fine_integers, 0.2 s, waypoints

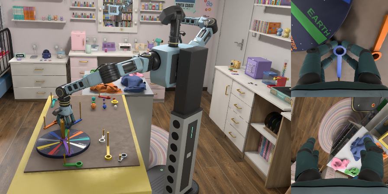R 353 -443 371, 0 0 -100, 0 100 0, 112, tips 19 -66 131, 19 66 131, -19 66 131, -19 -66 131. L 295 629 21, 0 0 -100, 96 27 0, 8, tips 19 12 129, 19 -12 129, -19 -13 129, -19 14 129. Base. Camera -973 1365 766, 62 -70 -36, -73 -68 5
35305,-44305,37136,-3,31394,-20,11170,1858,-6584,13116,1857,6568,13122,-1857,6568,13122,-1857,-6569,13122,29546,62850,2125,18932,25053,16,780,1899,1222,12888,1857,-1178,12878,-1857,-1282,12931,-1857,1409,12934,0,0,0

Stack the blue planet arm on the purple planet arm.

35369,-44310,37133,-2,31407,-20,11170,1858,-6583,13116,1857,6567,13123,-1857,6567,13123,-1857,-6567,13123,28864,63581,5125,18917,25143,60,0,1875,958,12798,1857,-707,12686,-1857,-679,12688,-1857,706,12685,4,-9,-2
